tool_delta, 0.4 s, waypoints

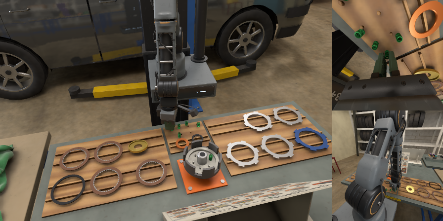R -14 641 673, 0 100 0, -18 0 -98, 11. Base. Camera 673, -3 64 77, 100 5 0

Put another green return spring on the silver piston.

R552598398500500500499
